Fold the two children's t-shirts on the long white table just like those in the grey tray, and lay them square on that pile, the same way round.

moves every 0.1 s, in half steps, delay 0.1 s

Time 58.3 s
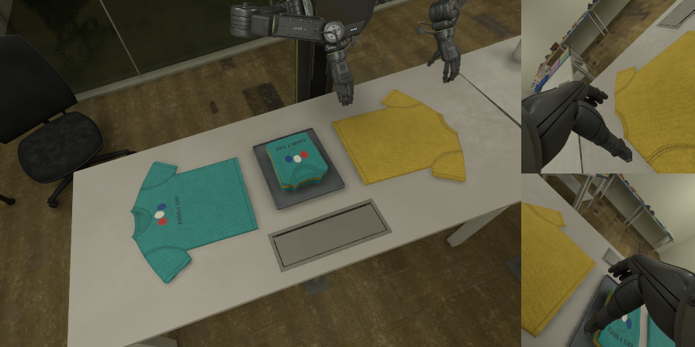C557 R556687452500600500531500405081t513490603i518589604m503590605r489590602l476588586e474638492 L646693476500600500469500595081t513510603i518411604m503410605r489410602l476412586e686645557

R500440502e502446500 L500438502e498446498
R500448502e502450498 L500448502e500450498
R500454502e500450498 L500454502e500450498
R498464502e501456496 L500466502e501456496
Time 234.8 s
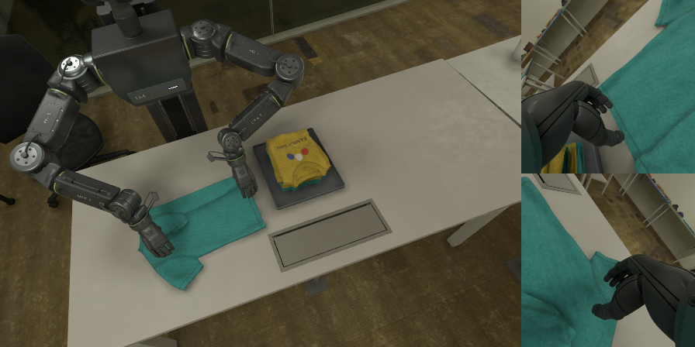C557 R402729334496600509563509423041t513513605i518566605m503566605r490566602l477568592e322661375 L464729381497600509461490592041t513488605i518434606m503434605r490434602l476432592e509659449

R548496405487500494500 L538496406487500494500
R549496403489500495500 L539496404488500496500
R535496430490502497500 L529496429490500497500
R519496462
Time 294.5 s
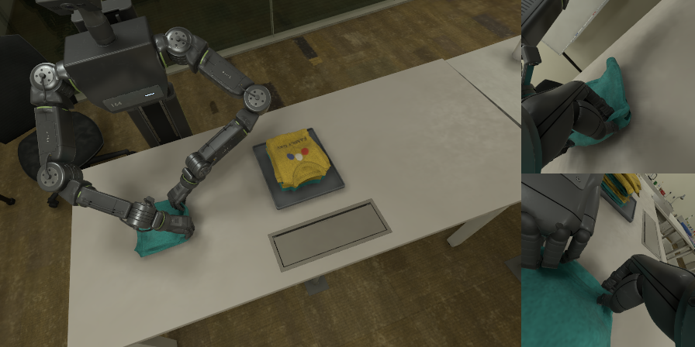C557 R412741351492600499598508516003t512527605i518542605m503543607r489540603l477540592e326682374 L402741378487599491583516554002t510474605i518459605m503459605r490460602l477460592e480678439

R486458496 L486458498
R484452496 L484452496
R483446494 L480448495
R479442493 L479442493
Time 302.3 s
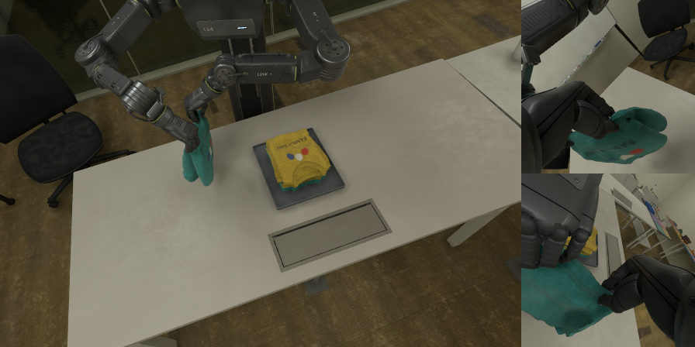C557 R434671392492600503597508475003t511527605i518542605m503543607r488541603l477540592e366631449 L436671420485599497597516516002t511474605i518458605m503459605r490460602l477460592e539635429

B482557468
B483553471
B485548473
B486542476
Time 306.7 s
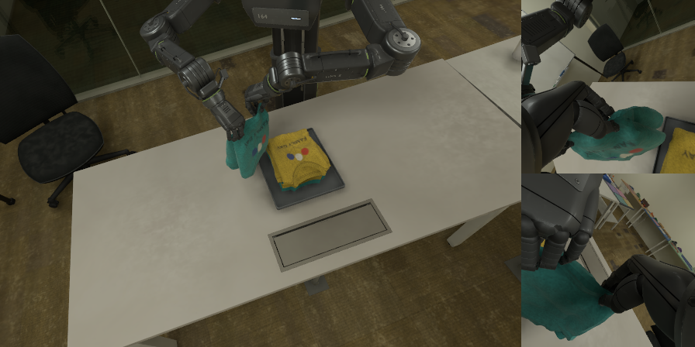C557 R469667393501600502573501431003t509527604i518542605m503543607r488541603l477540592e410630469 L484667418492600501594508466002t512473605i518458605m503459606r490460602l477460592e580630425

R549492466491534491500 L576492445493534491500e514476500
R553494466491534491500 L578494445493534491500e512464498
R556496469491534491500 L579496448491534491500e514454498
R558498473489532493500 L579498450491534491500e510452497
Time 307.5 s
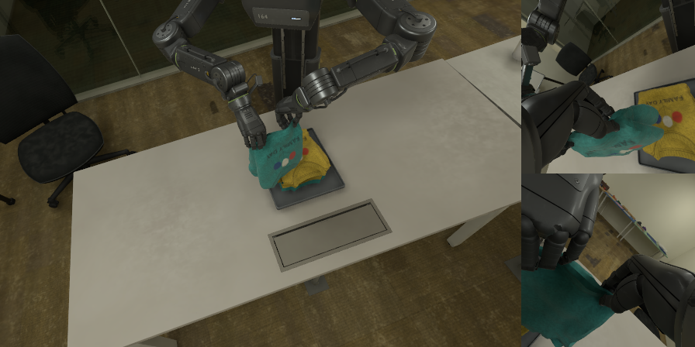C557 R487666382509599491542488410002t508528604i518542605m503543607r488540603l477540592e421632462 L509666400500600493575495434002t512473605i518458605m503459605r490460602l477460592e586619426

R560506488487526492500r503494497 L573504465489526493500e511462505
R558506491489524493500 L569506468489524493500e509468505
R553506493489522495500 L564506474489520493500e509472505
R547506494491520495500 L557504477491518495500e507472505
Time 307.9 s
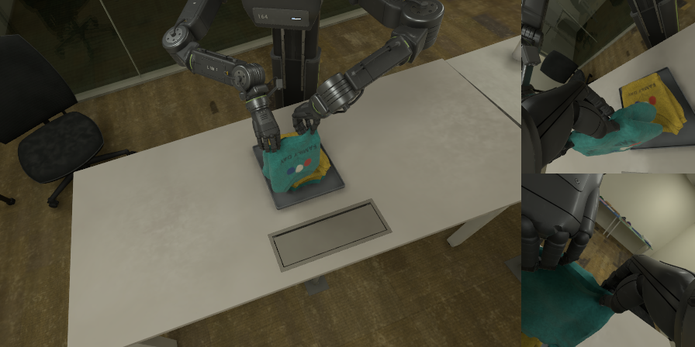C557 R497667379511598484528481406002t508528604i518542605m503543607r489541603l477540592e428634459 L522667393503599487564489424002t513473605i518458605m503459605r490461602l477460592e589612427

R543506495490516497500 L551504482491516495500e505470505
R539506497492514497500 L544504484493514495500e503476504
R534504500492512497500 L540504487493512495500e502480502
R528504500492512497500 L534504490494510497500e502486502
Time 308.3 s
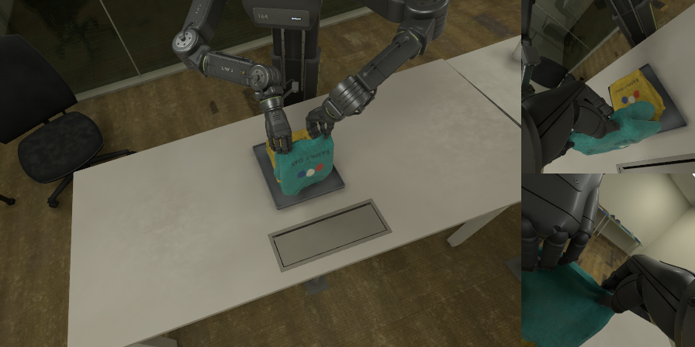C557 R505668378512597478518476405002t508528604i518542605m503543607r489541603l477540592e435636457 L531668389504598482556483419002t513473605i518458605m503459605r490461602l477460592e591608428

R524504501 L529504494494510497500e502488502
R522504501494508499500 L525504495494508497500e502490502
R518502502496506499500 L521502495496506498500e500490502
R516502502496506499500 L517502496496506498500e496490499
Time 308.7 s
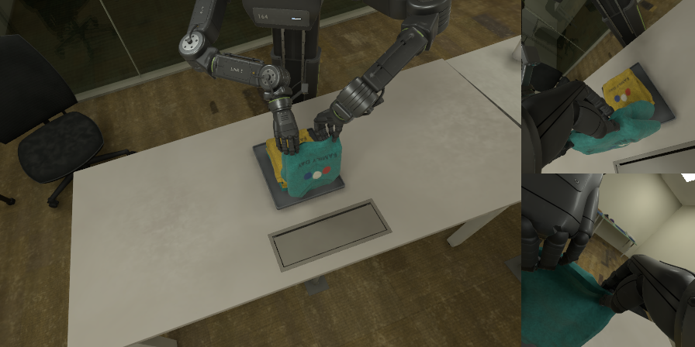C557 R509669377512596474512473405002t508528604i518542605m503543607r489541603l477540592e439638456 L536669387504598479551480417002t513473605i518458605m503459605r490461602l477460592e592605429

Le496494499
L506498501498502500500
L502498502
hold
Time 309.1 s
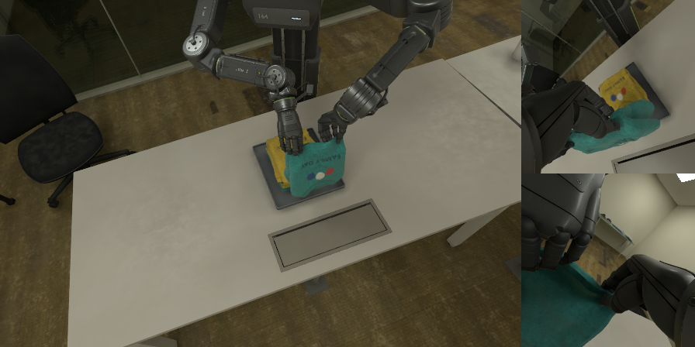C557 R512670377511595472510471405002t508528604i518542605m503543607r489541603l477540592e442639456 L538670386504597477549478416002t513473605i518458605m503459605r490461602l477460592e592604429

hold
hold
hold
L498498504
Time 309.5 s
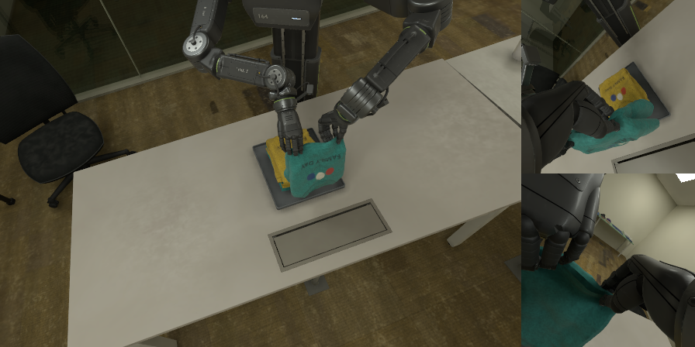C557 R512670377511595472510471405002t508528604i518542605m503543607r489541603l477540592e442639456 L538670386504597477549478416002t513473605i518458605m503459605r490461602l477460592e592604429

hold
hold
hold
hold
hold
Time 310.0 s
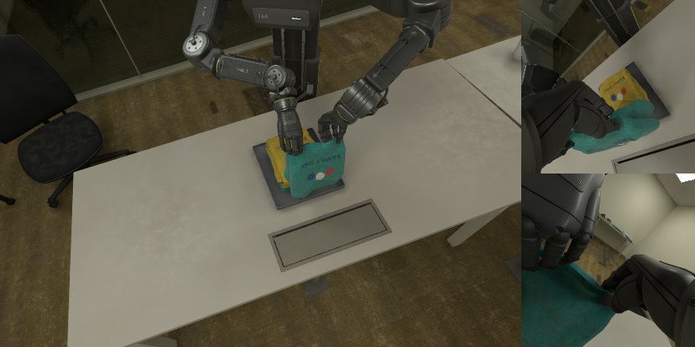C557 R512670377511595472510471405002t508528604i518542605m503543607r489541603l477540592e442639456 L538670386504597477549478416002t513473605i518458605m503459605r490461602l477460592e592604429

hold
R498502502 L500500502
R498504500498500498500 L500502498498500500500
R499508496 L499506496
R499510494496500498500 L499508494496500499500
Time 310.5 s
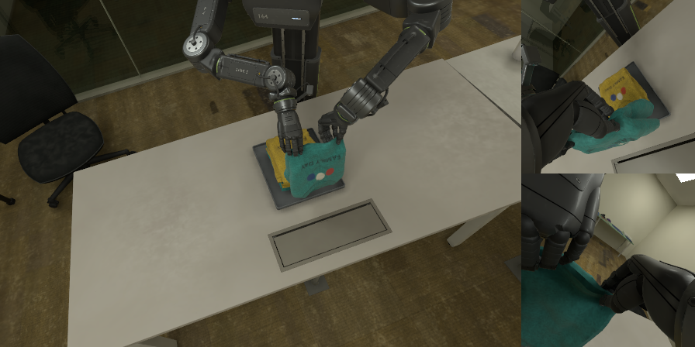C557 R512670377511595472510471405002t508528604i518542605m503543607r489541603l477540592e442639456 L538670386504597477549478416002t513473605i518458605m503459605r490461602l477460592e592604429

R499512494 L499510494
R499512494496500499500 L499512494496500499500
R499514494496500499500 L499514494496500498500
R499516494494500499500 L499518494494500497500
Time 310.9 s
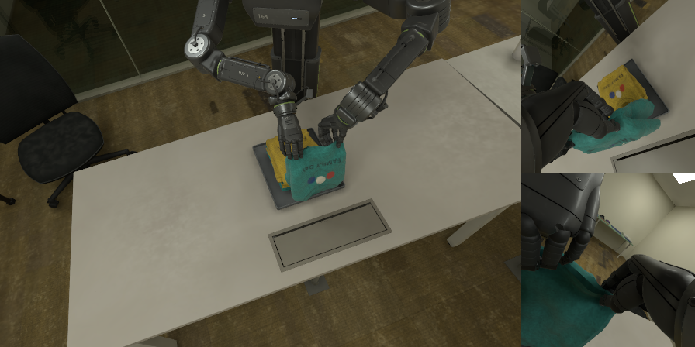C557 R512672375512595470509469405002t508528604i518542605m503543607r489541603l477540592e443640456 L538672384504597475549477416002t513473605i518458605m503459605r490461602l477460592e591605428

R499520496 L499520494
R497524496494500497500 L499522494494500499500
R496528498494500497500 L499526496494500499500e492506497
R496532499494500497500 L498532500492500499500
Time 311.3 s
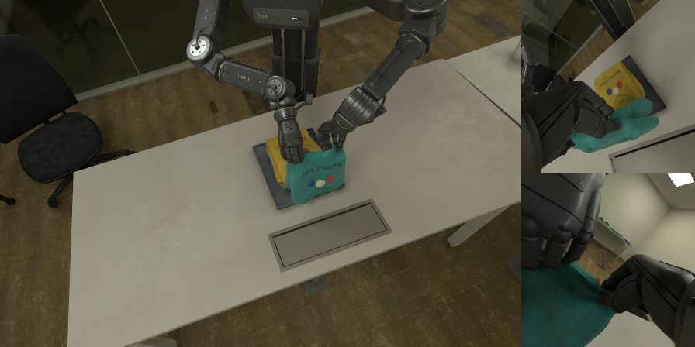C557 R512676374513594468509467406002t508528604i518542605m503543607r489541603l477540592e443642456 L538676382505596473549474417002t513473605i518458605m503459605r490461602l477460592e590607428

R498538504492500497500 L498538504492500497500
R497544508 L497544510492500497500
R494542513492502499500 L496542516494500497500
R491536521492502499500 L493534521494500497500
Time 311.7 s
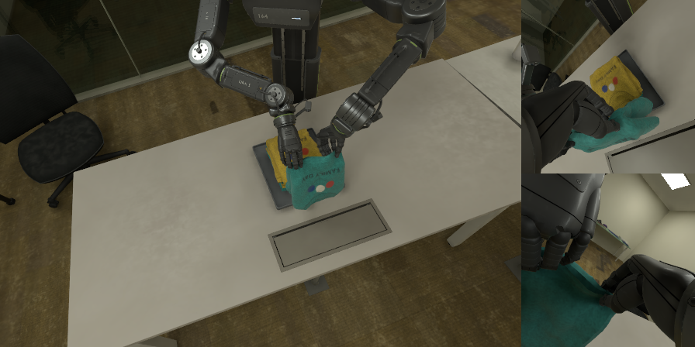C557 R512682374514593465509464407002t508528604i518542605m503544607r489541603l477540592e444647458 L538682382506595469548470418002t513473605i518458605m503459605r490461602l477460592e590608427

R490524533492500497500 L490524533494500499500
R486514547492500497500e465522520 L486514545492500499500
R480508560492500497500 L480506560492500499500e515488508
R477506570492500497500 L479504570492500497500e517482510
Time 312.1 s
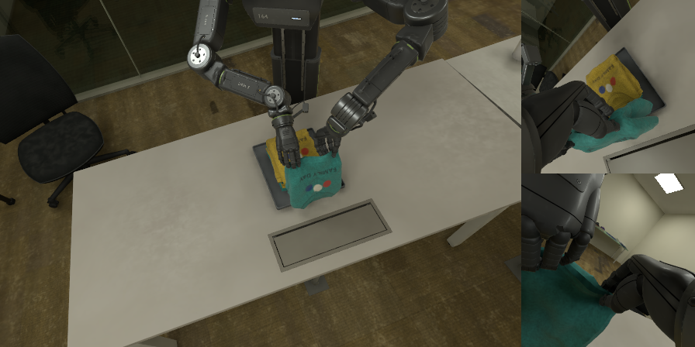C557 R510687378515591461508460409002t508528604i518542605m503544607r489541603l477540592e441651461 L537687387507594466548467419002t513473605i518458605m503459605r490461602l477460592e591609428

R477506572 L476504574494500497500e511482507
R477508572494500497500 L476508574494500497500
R477510570494500497500 L477510572
R477514570494500499500 L479514570496500499500e510514503
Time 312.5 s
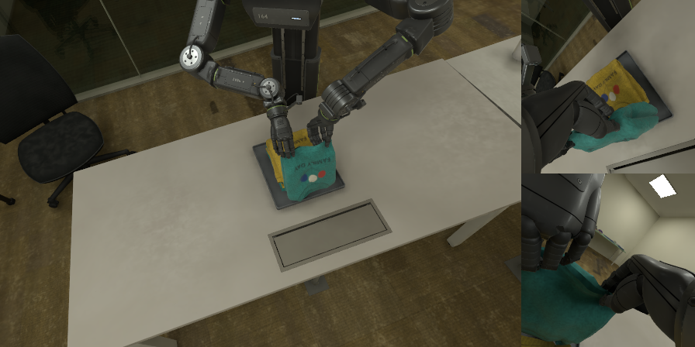C557 R506688390516589458507456410002t508528604i518542605m503544607r489541603l477540592e432655467 L533688398509592462547463420002t513473605i518458605m503459605r490461602l477460592e594606429

R477516568494500499500 L479516568496500499500
R479520566 L479518566494500499500
R480524562496500498500 L480522564
R480528560496500498500 L480526560496500499500
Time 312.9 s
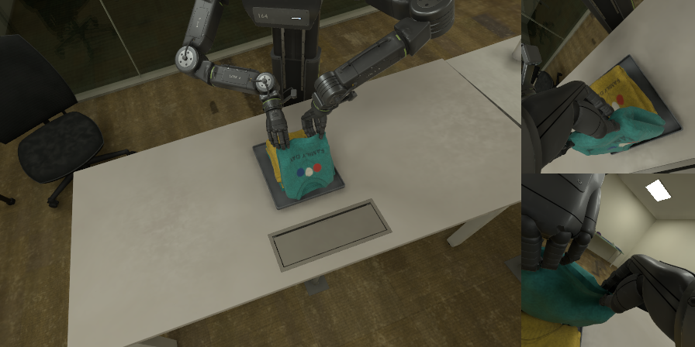C557 R503691400517588455507454412002t508528604i518542605m503544607r489541603l477540592e426660473 L530691409509591460547460421002t513473605i518458605m503459605r490461602l477460592e595608430

R481530556496500498500 L483528556496500498500
R483530552496500499500e475520535 L483530552496500498500e493526495
R484530548496500499500 L483528550496500499500
R486528545496500499500 L486528547496500499500
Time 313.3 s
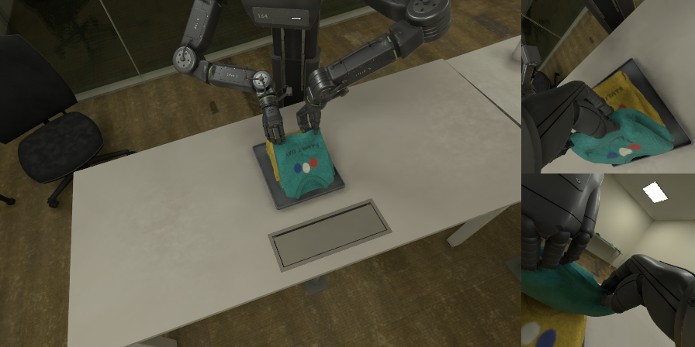C557 R500696409518587453507452413002t508528604i518542605m503544607r489541603l477540592e422664480 L527696417510590458547458422002t513473605i518458605m503459605r490461602l477460592e594610429

R487526541496500499500 L489526541
R487526539 L489524539496500499500
R487524535496500499500 L489522535
R490520533 L490520533
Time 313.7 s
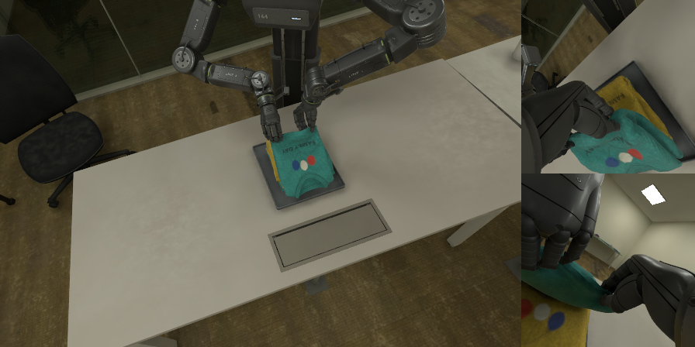C557 R498700415518586452506450413002t508528604i518542605m503544607r489541603l477540592e419667485 L525700424511589456546456423002t513473605i518458605m503459605r490461602l477460592e592613428

R492518529 L490518529498500500500
R493516525498500498500 L493516525
R493514521 L493514521
R493512519 L495512520498500500500
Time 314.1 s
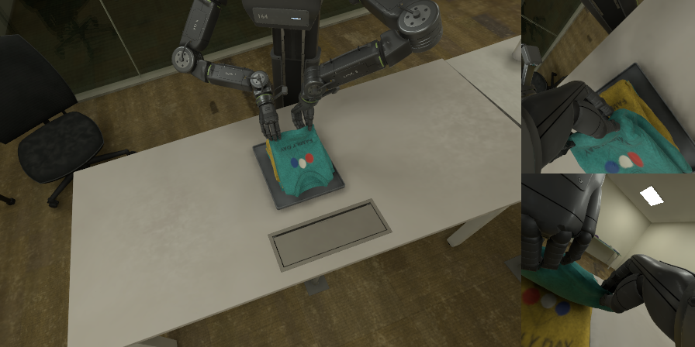C557 R497703419518585451506449414002t508528604i518542605m503544607r489541603l477540592e417669490 L523703428511589455546456423002t513473605i518458605m503459605r490461602l477460592e590615427

R494512515498500500500 L496510518
R494510515 L496508516
R496510514498500500500 L496508514498500498500
R496506512 L496508512
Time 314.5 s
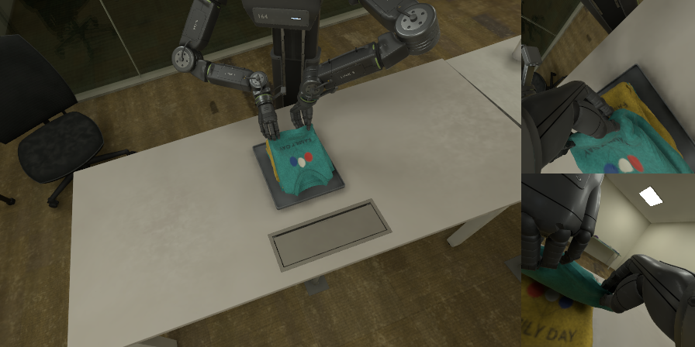C557 R496705421519585450506449414002t508528604i518542606m503544607r489541603l477540592e417670492 L522705430511588454546455424002t513473605i518458605m503460605r490461602l477460592e589617427

R497504510
Re498496498 L499502506
R499500504
hold
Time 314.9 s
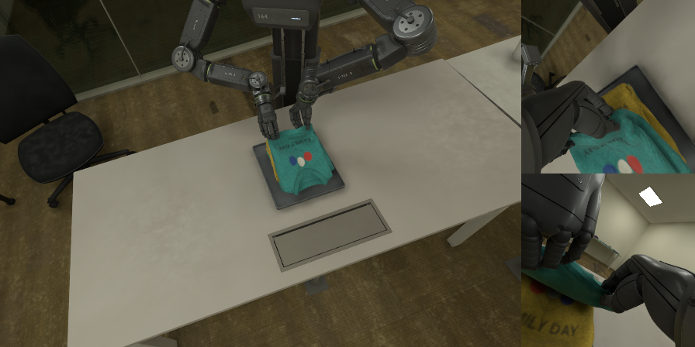C557 R495706422519585450506448415002t508528604i518542606m503544607r489541603l477540592e416670493 L522706431512588454546454424002t513473605i518458605m503460605r490461602l477460592e588618426

hold
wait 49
R498500504 L499502504
R497502508498500500500 L499504508500500502500
R496506512 L498508512
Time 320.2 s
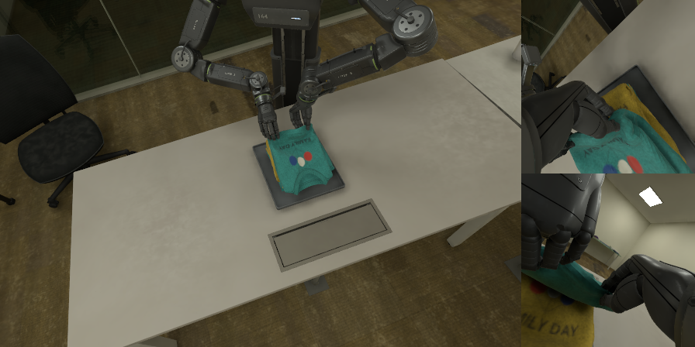C557 R495706422519585450506448415002t508528604i518542606m503544607r489541603l477540592e416670493 L522706431511588454546454424002t513473605i518458605m503460605r490461602l477460592e588618426

R496508516 L498510516498500502500
R495514520 L495512520
R493518523498500500500 L495516524
R492522527 L492520527498498500500
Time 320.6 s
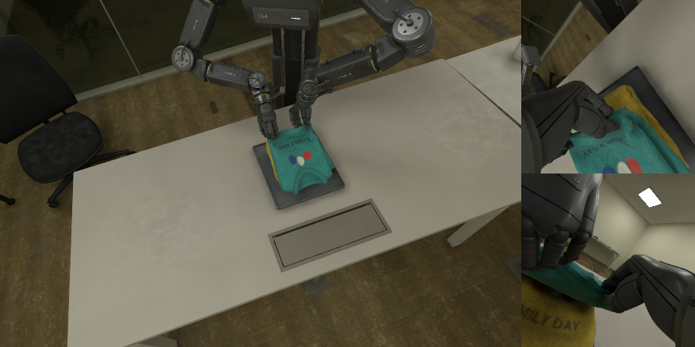C557 R495707424519584449506448415002t508528604i518542606m503544607r489541603l477540592e415671495 L522708433511588454546454424002t513473605i518458605m503460605r490461602l477460592e587619426

R492524531 L492524531
R492524533498500500500 L491524535498500500500
R489524535496500499500 L491524535496500498500
R490524533 L490522533
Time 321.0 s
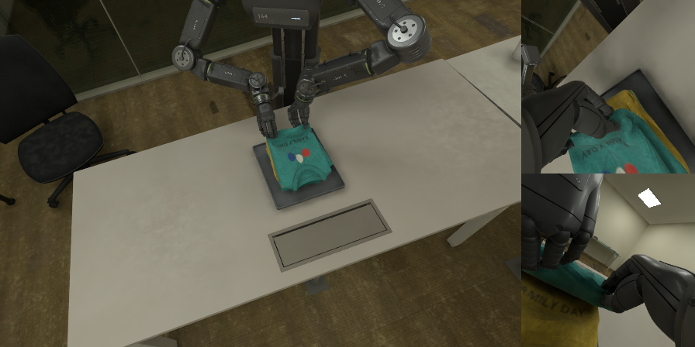C557 R494711429519584449506447415002t508528604i518542606m503544607r489541603l477540592e415672499 L520711437511588453547454425002t513473605i518458605m503460605r490461602l477460592e585623425

R490522531 L490520529
R493518525498500500500e494500513 L493518525498500500500
R493514519 L495514520
R496510514498500500500 L496510516
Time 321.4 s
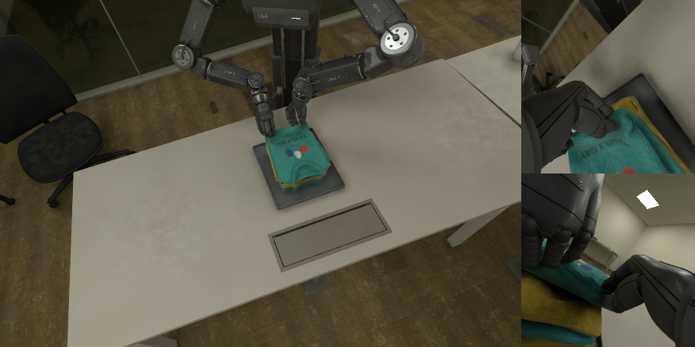C557 R492715433519583448506446416002t508528604i518542606m503544607r489541603l477540592e414673503 L519715442512587452546452425002t513473605i518458605m503460605r490461602l477460592e582627425

R496508512 L498506512
L499504508
hold
hold
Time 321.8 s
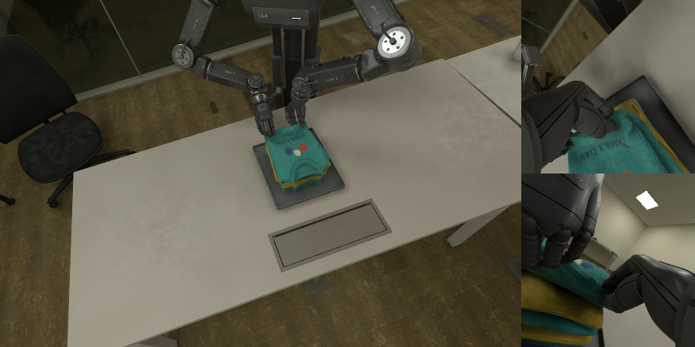C557 R492717435520583447506445417002t508528604i518542606m503544607r489541603l477540592e413673504 L518716444512587451546452425002t513473605i518458605m503460605r490461602l477460592e581629425

hold
hold
hold
hold
L502500500
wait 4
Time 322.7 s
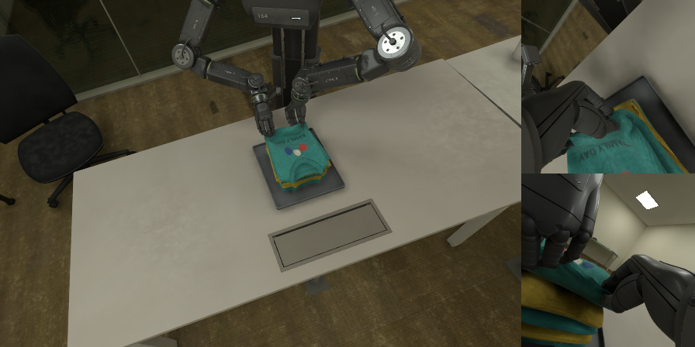C557 R492717435520583447506445417002t508528604i518542606m503544607r489541603l477540592e413673504 L518717444512587451546452425002t513473605i518458605m503460605r490461602l477460592e581629425

hold
Rt509536482r502494497 Lt505461480i497521488r500503498
R500500502t507527489i498487494m501494495r501501499l498505501 L499500504498500500500t503471487i498512494m500503497r499496500l498494501
R499500504t505505498i499506500m500509498r500513500l498517501 Lt501493497i500493500m500488500r499484501l498485502
R497500506t504487501i500520500m500520500r499521499l499524500 L499500506t500511500i500482501m500476502r499477501l500476500
R497500506t504483501i500520499m500516499r501518499l501518500 L499498506t500515500i499481500m501480500r500480500l501481499
R499500508t503482500i500518498m500513498r501511499l501509499 L499498508t500517500i498482498m501486499r501489499l502489499
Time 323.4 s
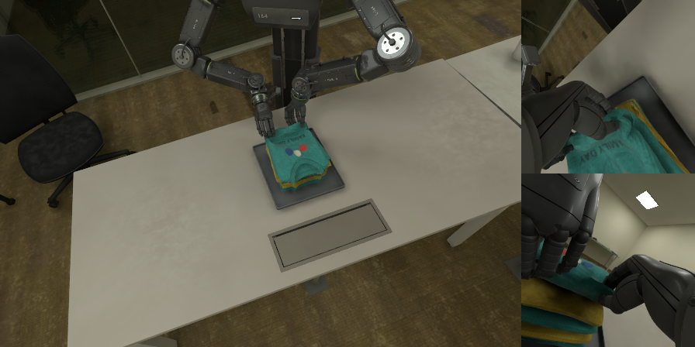C557 R491717435519583447506445417019t512524604i518554606m503557607r489557603l475558593e413673504 L518717444512586451546451426018t513476604i519447606m503443607r489443603l475442593e580629425

R499500508t501493499i500507499m500505498r501505499l502505499 L499498508t500507500i499492499m500496499r501495499l501495499
R499500508t500499499i500501500m500502499 L499500508
R499498510t499502500 L497500510t500499500i500501500r500499500
R498498512 L496498512i500501500
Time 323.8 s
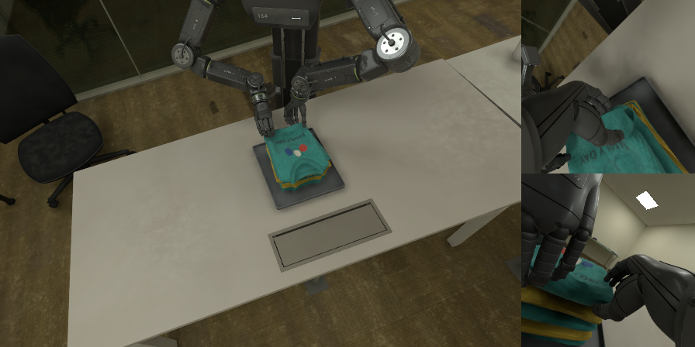C557 R491717436519583447506445417039t513513604i518565605m504565605r490564602l477565592e413673505 L518717445512586451546451426039t513487605i518435605m503435606r490435602l476434592e580629425

R496496516 L496496516
R494496517 L496496518
R494496517 L495496520
R493496519 L495496520
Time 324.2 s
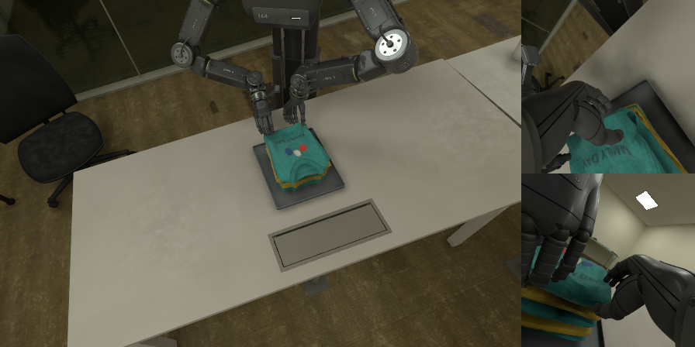C557 R490717439520583447506445417038t512514604i518564605m504565605r490565602l477566592e412673506 L517717447512586451546451426038t513486604i518436605m503435606r490435602l476434592e579630425

R495494522 L493494521
R493492525 L493492525
R492490527 L492490527502500500500
R492488529502500500500 L492488529
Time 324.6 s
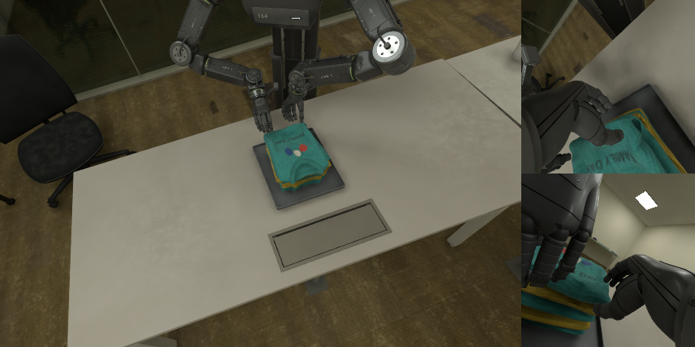C557 R489716442519583447506445417038t512514604i518564605m504565605r490565602l477566592e410673509 L516716451512586451546451426038t513486604i518436605m503435606r490435602l476434592e578631425

R492484529 L492484529502500500500
R492482527504500501500 L492482527504500501500e486496496
R493476523506500501500 L493476523506500501500e491488495
R495468520508500503500 L493468519508500503500e497480496
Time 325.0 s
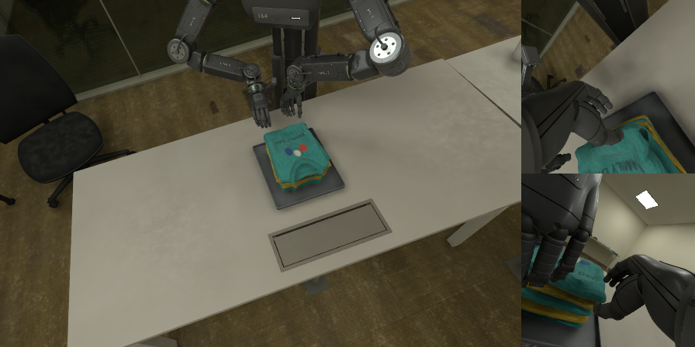C557 R488713446519583448506447416038t512514604i518564605m504565605r490565602l477566592e408672511 L515713455512587452546453425038t513486604i518436605m503435606r490435602l476434592e576632424

R496458518510500503500 L495458520510500503500
R498454516510500503500e485482488 L498454516510500503500
R498464512508500503500 L498464512508500503500
hold
